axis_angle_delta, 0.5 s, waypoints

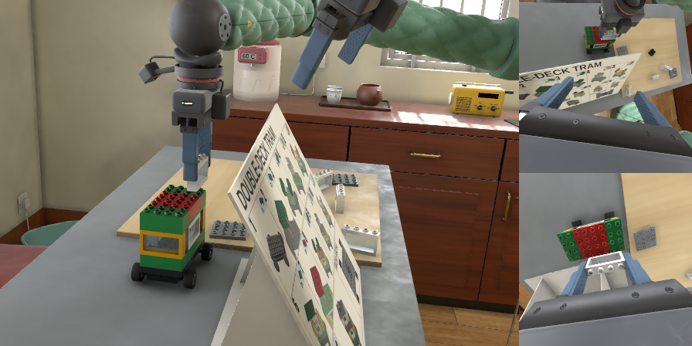R 932 143 168, -1 -1 -100, -33 -94 1, 63. L 789 306 348, 26 -43 -87, -67 -73 16, 110. Base. Camera 996 1032 440, -17 -94 -30, -99 16 5

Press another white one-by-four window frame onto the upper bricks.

right position: 1.0 1.6 -1.0; rotation: 0.26 -0.96 -0.12 0.4; gripper: 5.0
left position: 0.0 -0.1 0.0
